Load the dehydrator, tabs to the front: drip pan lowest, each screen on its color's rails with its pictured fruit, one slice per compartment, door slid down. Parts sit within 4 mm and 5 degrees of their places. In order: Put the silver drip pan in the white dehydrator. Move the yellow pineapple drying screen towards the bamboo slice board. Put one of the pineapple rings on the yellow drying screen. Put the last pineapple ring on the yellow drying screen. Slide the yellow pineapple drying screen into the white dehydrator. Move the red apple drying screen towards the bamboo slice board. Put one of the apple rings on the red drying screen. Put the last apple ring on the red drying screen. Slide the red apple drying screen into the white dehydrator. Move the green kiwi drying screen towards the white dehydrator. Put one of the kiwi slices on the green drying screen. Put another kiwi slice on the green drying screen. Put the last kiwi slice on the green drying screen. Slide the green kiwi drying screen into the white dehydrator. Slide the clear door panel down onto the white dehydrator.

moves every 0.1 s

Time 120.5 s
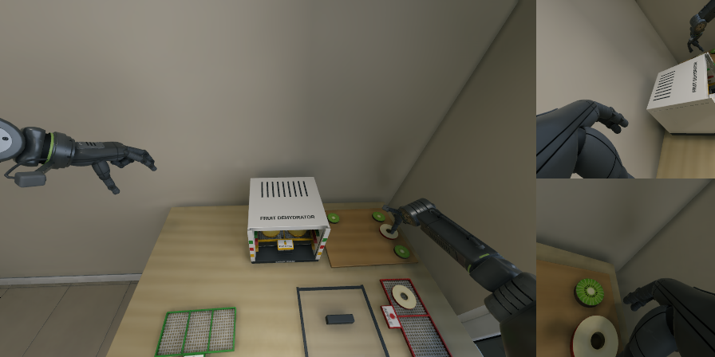C542 R627659363499600500561501579080t513492604i520586605m505586605r492534555l482533550e611592271 L423574333515598515433521429076t513506604i520416605m505416605r492467555l482467550e373552244

hold
hold
hold
hold
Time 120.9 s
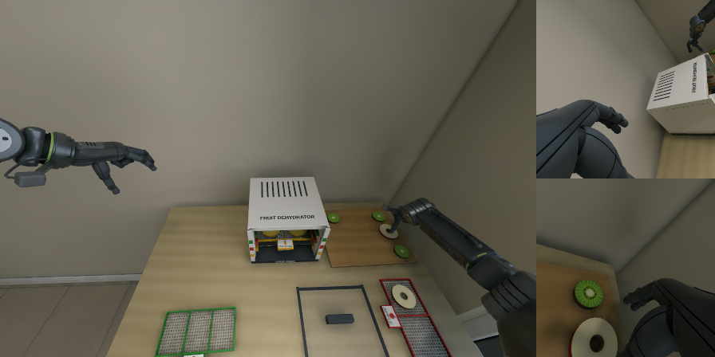C542 R627659363500600500561500579080t513492604i520586605m505586605r492534555l482533550e610592272 L423574333515598515433521429076t513506604i520416605m505416605r492467555l482467550e373552244

R500510498t500499500i500501500m500502500
R499521498
R499528498
R499529499
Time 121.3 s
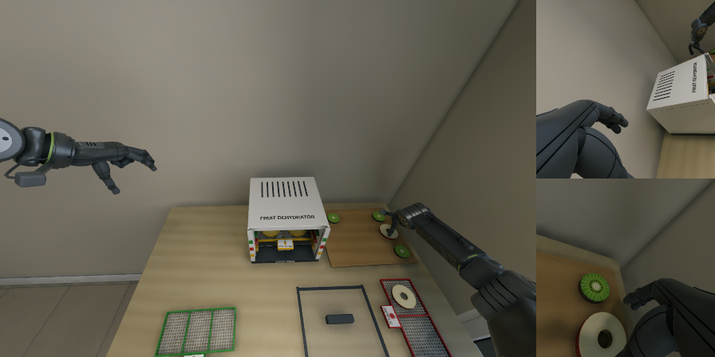C542 R627665363500600500561500579080t513492604i520586605m505588605r492534555l482533550e608594273 L423574333515598515433521429076t513506604i520416605m505416605r492467555l482467550e373552244

R499526499
R500521498
R500513498
hold
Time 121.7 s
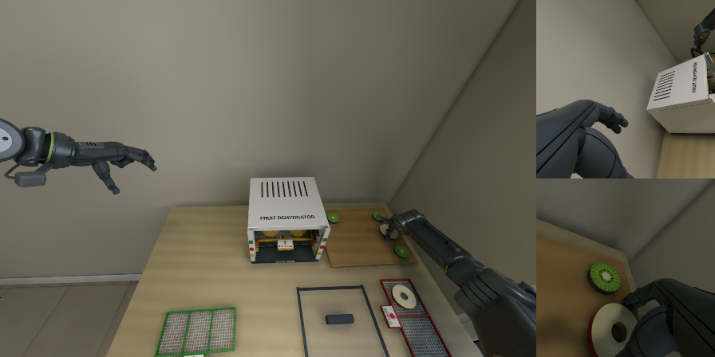C542 R627673363500600500561500579080t513492604i520586605m505588605r492534555l482533550e604598275 L423574333515598515433521429076t513506604i520416605m505416605r492467555l482467550e373552244

hold
R500500499
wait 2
Rt500504501i500496500m500495500
Ri500496500
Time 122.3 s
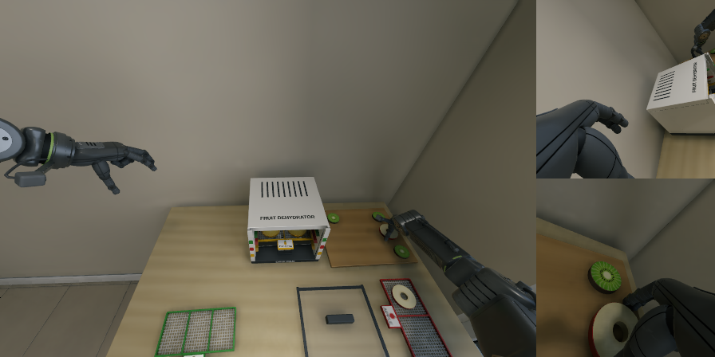C542 R627673363500600500561500579078t512493604i520583606m505585605r492534555l482533550e603598276 L423574333515598515433521429076t513506604i520416605m505416605r492467555l482467550e373552244

Ri500498499m500495500
Rt500502500i500501499m500495500
Rt500502499i500503498m500495500
Rt500502499m500495500
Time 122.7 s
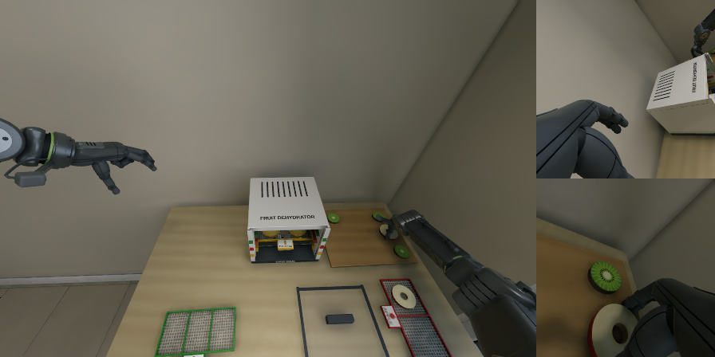C542 R627673363500600500561500579069t513497605i520580607m505579605r492534555l482533550e603598276 L423574333515598515433521429076t513506604i520416605m505416605r492467555l482467550e373552244

Rt500503500i500508498m500495500
Rt500505500m500495500
Rt500506500m500495500
Rt500503501i500501500m500499500
Rt500504501i500498501m500498500r500500498l500501498
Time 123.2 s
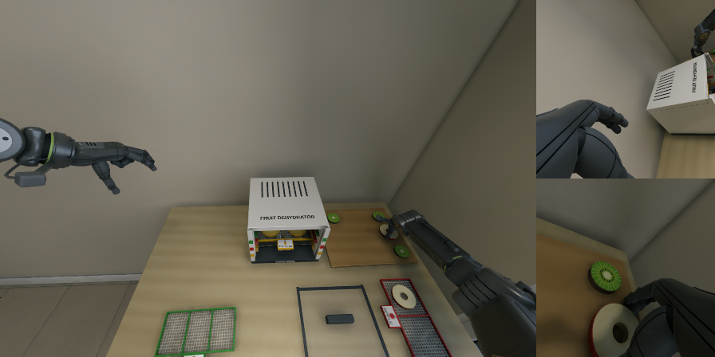C542 R627673363500600500561500579069t513500604i520587605m505576605r492534555l482533550e603598276 L423574333515598515433521429076t513506604i520416605m505416605r492467555l482467550e373552244

Rt500505501i500497501m500496500l501500498
R499493498r500500498l501500498
R499481496r500500498l500500498
R498473485r500500498e526486479
